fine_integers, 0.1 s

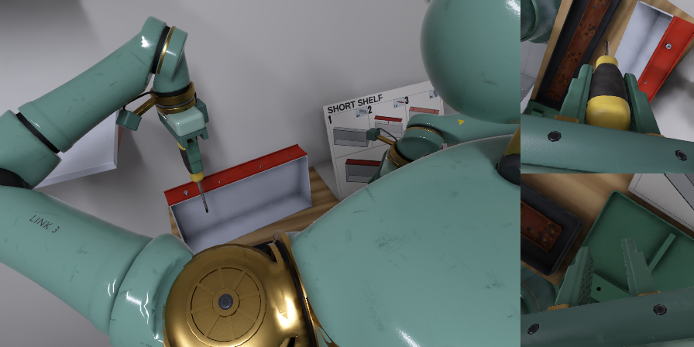R 420 -166 989, 28 26 -92, 74 -67 3, 29. L 396 265 1212, 0 0 -100, 95 32 0, 29. Base. Camera -80 229 1568, 74 -15 -66, -25 -97 -7
41957,-16590,98905,-27041,-12005,-5530,2946,39576,26484,121243,18256,25558,-16,2893,0,0,0

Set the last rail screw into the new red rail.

38604,-21011,95542,-25084,-14996,-5024,2946,39580,26498,121264,18258,25562,1,8,-1,-1,-6
